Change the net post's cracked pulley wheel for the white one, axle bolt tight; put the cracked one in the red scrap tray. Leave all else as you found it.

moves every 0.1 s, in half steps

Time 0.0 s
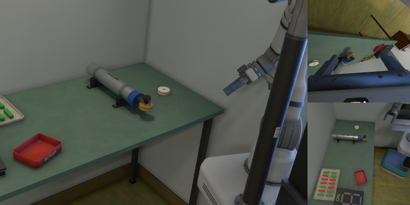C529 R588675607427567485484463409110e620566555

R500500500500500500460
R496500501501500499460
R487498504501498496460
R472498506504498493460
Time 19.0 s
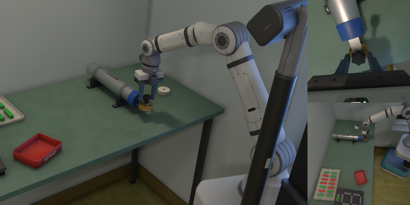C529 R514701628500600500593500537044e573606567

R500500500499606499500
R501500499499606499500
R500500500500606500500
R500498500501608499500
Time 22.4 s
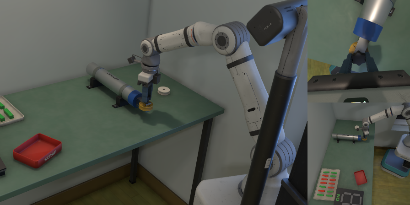C529 R514701628500600501533499594032e573606567

R501500499499394501500
R501500499499392501500
R501500499499392501500
R501500499499394501500
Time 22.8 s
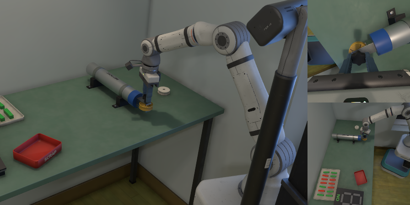C529 R514700628500600501458499591032e573606567

R501500499497394500500
R501500499499392499500
R501500499500392500500
R501500499500394500500
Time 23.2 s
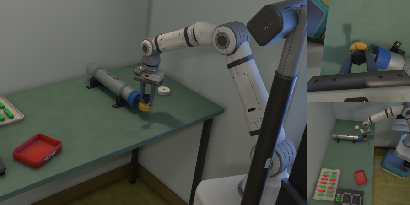C529 R514700628500600501410500544032e573606567

R501500499500394500500
R500500500500400500500
R500500500500412500512
R500500500500444500500
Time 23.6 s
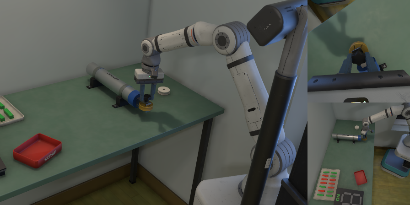C529 R514700628500600500404500472032e573606567

R500500500500474500500
hold
hold
R500498500500500500500
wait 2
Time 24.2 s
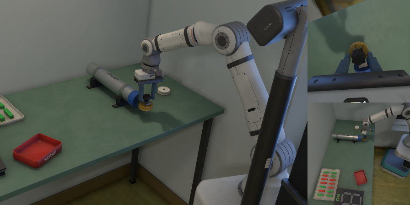C529 R514700628500600500411500455044e573606567

hold
R501500499500536500500
R501500499500572500500
R500500500500594500500
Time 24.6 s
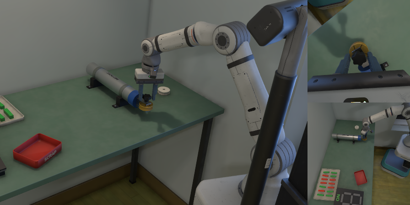C529 R514700628500600500401500486044e573606567

R500500500500602500500
R500500500499606499500
R500498500499606499500
R500500500500606500500
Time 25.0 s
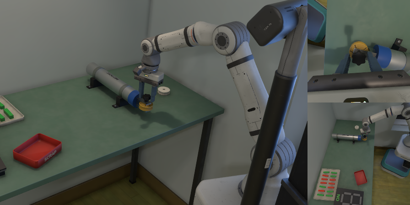C529 R514700628500600500419500559044e573606567

R500500500500606500500
R500500500500606500500
R500500500500606500500
R501500499499606499500
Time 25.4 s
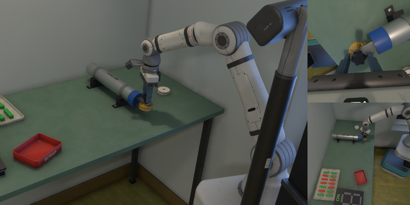C529 R514700628500600500483500598044e573606567

R501498499499608499500
R500500500500608500500
R500500500500606500500
R500498500500606500500
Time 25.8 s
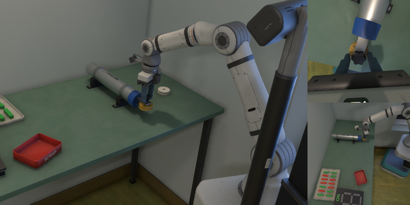C529 R514700628500600500556500583044e573606567

R500500500499606499500
R500500500499606499500
R500500500500606500500
R500500500500606500500
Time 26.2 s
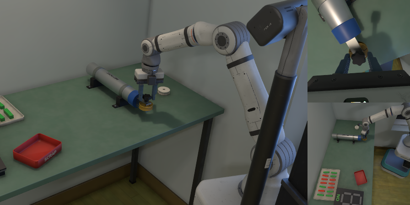C529 R514700628500600500596500529044e573606567

R501498499500606500500
R500500500499606499500
R500500500499606499500
R500500500500608500500
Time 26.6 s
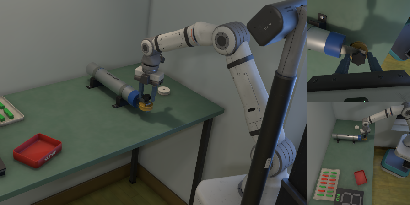C529 R514701628500600499589500454044e573606567

R500498500501608499500
R500498500500606500500
R499500499500604500500
R500500500500598500500
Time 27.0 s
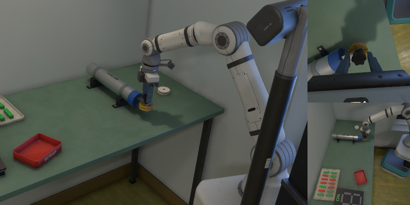C529 R514700628500600500523500403044e573606567

R500500500500588500460
R500500500500558500460
R501500499500526500460
hold
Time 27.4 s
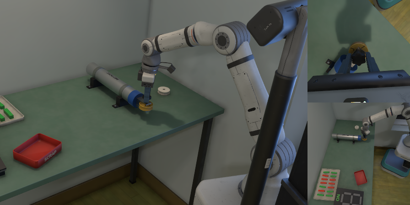C529 R514700628500600500488500401033e573606567

R500500500500502500465
hold
hold
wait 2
R500498500500464500500
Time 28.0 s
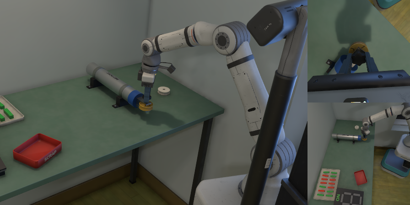C529 R514700628500600500488500401032e573606567

R500498500500426500500
R500498500500404500500
R500498500500398500500
R500498500500396500500
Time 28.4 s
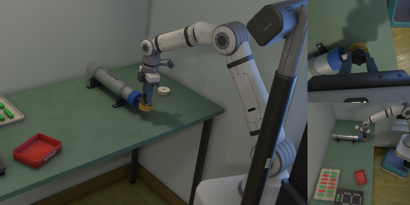C529 R514700628500600500548500412032e573606567

R500498500500394500500
R500498500500394500500
R501498499501394501500
R501498499501394501500
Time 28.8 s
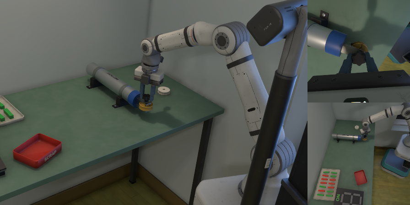C529 R514700628500600500595500470032e573606567

R501498499500392500500
R501498499499392501500
R501498499499394501500
R501498499499394501500
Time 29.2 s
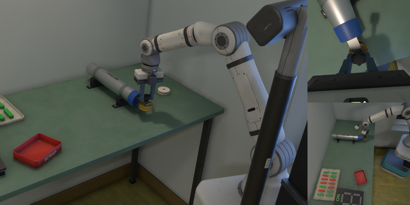C529 R514700628501600500589499545032e573606567

R501498499499394501500
R501498499499394501500
R501498499499392501500
R501498499499392501500
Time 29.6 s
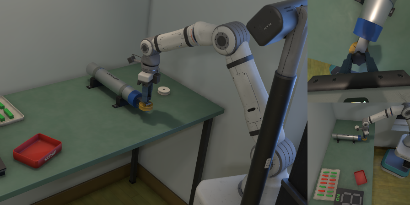C529 R513700628501600501542499591032e573606567

R501498499499394501500
R501498499499394501500
R501498499499394501500
R501498499499394501500
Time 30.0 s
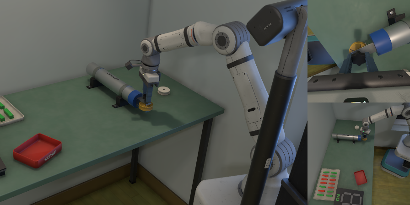C529 R513700628500600501458499591032e573606567

R501498499499392501500
R501498499499392501500
R501498499499394501500
R500498500499394501500
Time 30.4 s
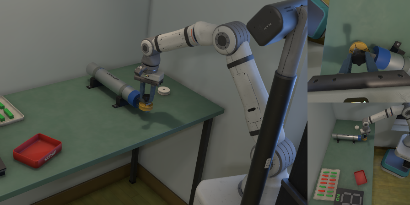C529 R514700628500600501406500535032e573606566

R500498500499394501500
R500498500500400500500
R500498500500412500512
R500498500499444501500
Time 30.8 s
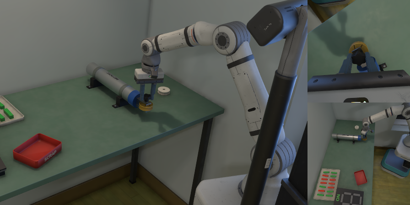C529 R514700628500600501406500466032e573606567

R500498500500474500500
R500500500500492500500
hold
hold
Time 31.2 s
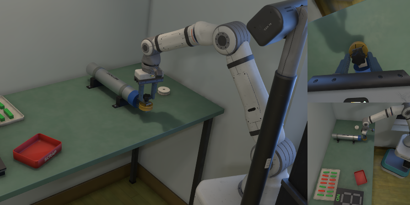C529 R514700628500600500411500455044e573606567

hold
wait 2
R501500499499536499500
R501500499499572499500
R500500500500594500500
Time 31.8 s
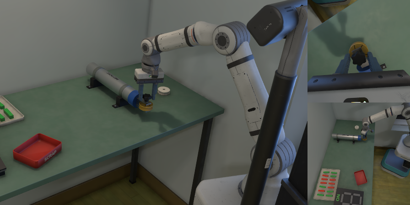C529 R514700628500600500402500478044e573606567

R500498500500602500500
R500498500500606500500
R500500500501606499500
R500500500500606497500
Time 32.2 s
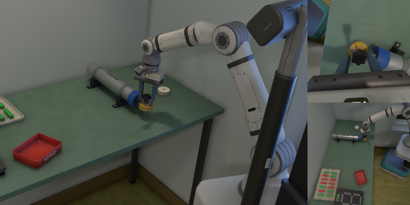C529 R514700628500600500414500551044e573606567

R500500500499606499500
R500500500500608500500
R500500500500608500500
R500498500500606500500
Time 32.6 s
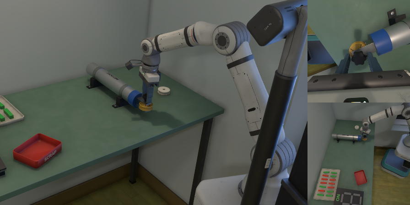C529 R514700628500600500474500597044e573606567

R500500500500606500500
R501500499500606500500
R501500499500606500500
R500498500499608499500
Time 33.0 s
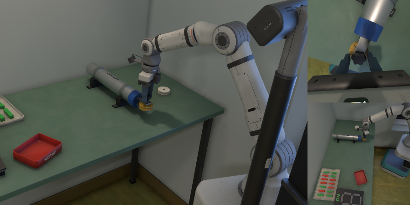C529 R514700628500600500549500587044e573606567

R500498500499608499500
R500500500500606500500
R500500500500606500500
R500500500500606500500
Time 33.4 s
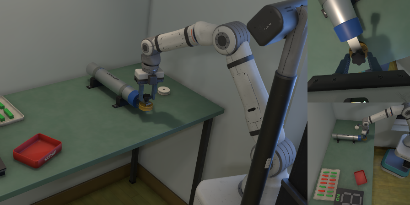C529 R514700628500600500596500528044e573606567

R500500500500606500500
R500500500500606500500
R500498500500608500500
R500500500499608499500
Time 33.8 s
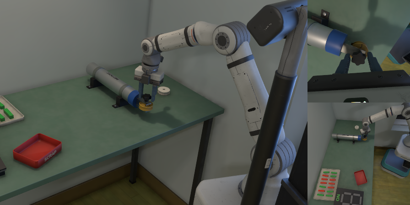C529 R514700628500600500588500453044e573606567

R501500499499606499500
R500500500500606500500
R500498500500606500500
R500498500500600500500
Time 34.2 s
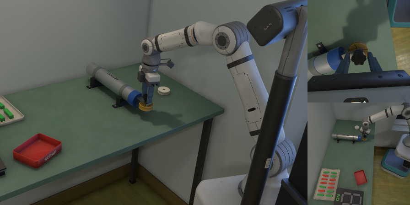C529 R514700628500600500531500405044e573606567

R500500500501586499460
R500500500501556499460
R500500500500526500460
R500500500
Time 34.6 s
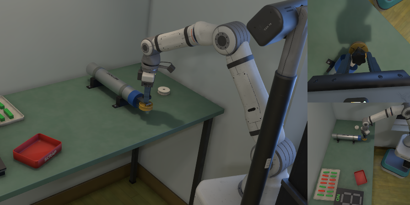C529 R514700628500600500489500401040e573606567

R500500500500502500465
hold
hold
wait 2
R500500500500464500500
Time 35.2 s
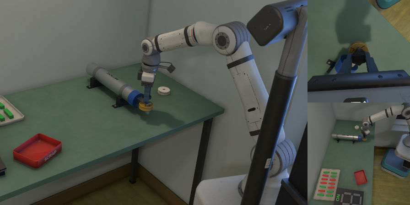C529 R514700628500600500487500401032e573606567

R500498500500426500500
R500498500500402500500
R500498500500392500500
R500498500500386500500
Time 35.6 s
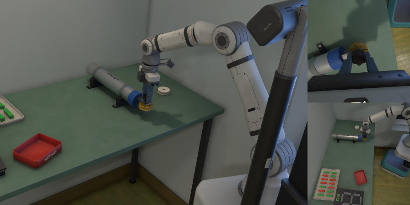C529 R514700628500600500549500413032e573606567

R500498500499384501500
R500498500499384501500
R501498499499384501500
R501498499499386501500
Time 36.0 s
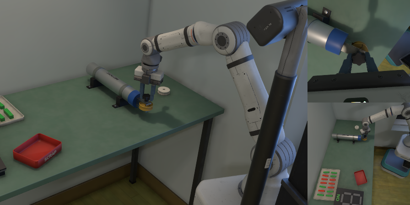C529 R514700628501600500597500478032e573606567

R501496499499386501500
R501496499499384501500
R501496499499384501500
R501496499499384501500
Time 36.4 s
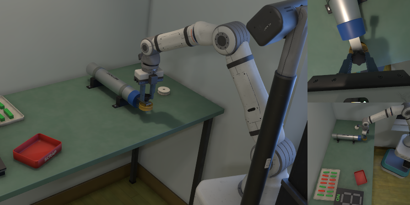C529 R514700628501600501582499557032e573606567

R501496499499384501500
R501496499499384501500
R501496499499386501500
R501494499499386501500
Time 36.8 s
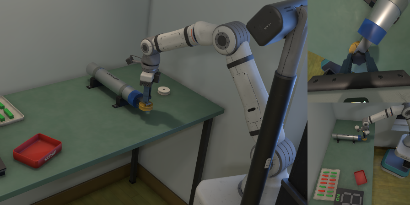C529 R514700628500600501513499599032e573606566

R501494499499384501500
R501494499499384501500
R501494499499386501500
R501494499499396501500
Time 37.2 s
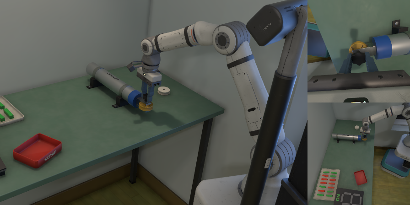C529 R514700628500600501436499576032e573606566

R501494499500410500500
R500498500500446500500
R500500500500480500500
R500500500500496500500
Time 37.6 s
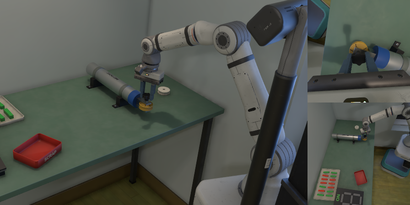C529 R514699628500600500410500543032e573605566

hold
hold
R500488500
R500474500
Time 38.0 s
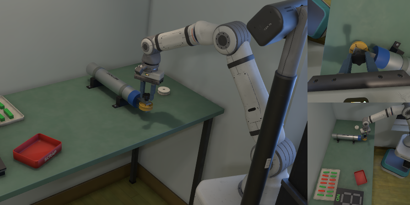C529 R514698628500600500410500543032e573605566

R500458500
R500448500500502500500
R497446497500510500500
R493454493499518499500
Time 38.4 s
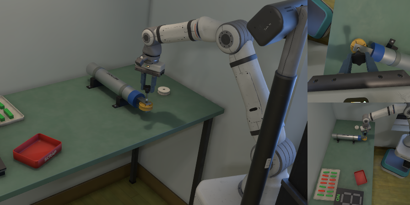C529 R514690628500600500410500544032e575603564

R474472478499526499500
R456490462500532500500
R439504446500536500500
R430514440500540500500
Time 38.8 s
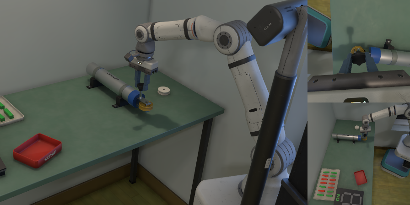C529 R507685622500600500421500561032e572604561

R433534443500536500500
R444552451500530500500
R464570468499520501500
R483578483499510501500
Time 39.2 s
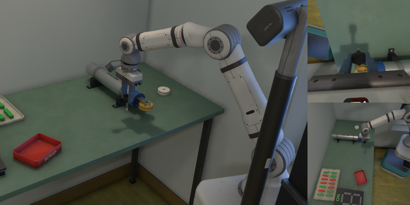C529 R493696611500600500439500579032e564607560

R496572496
R499556499
R500538500
R500522500
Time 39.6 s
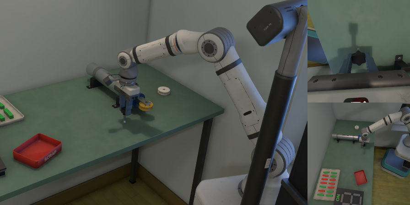C529 R493708610500600500440500580032e561611562

R503510500
R501502499
hold
hold
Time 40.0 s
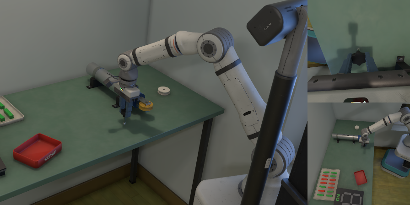C529 R493710610500600500440500580032e561611562

hold
R500502500
R500504500
R500506500
R500506500
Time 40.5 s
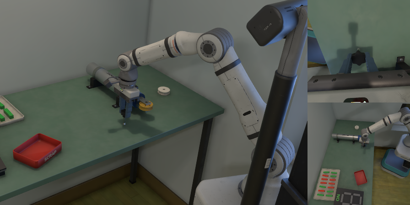C529 R492710610500600500440500580032e560611562

R500506500
R500504500
R500500500
hold
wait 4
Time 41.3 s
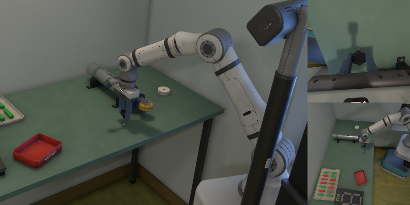C529 R492711610500600500440500580032e560612562

R500500500500502500518
hold
hold
hold
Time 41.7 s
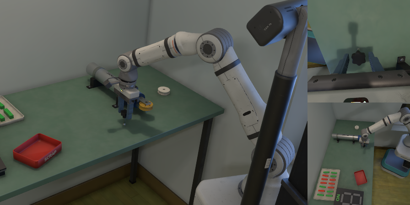C529 R492711610500600500440500580050e560612562

hold
hold
hold
hold
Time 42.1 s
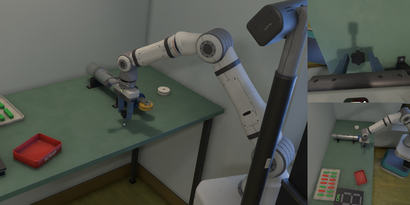C529 R492711610500600500440500580050e560612562

hold
hold
R500494500
R500486500
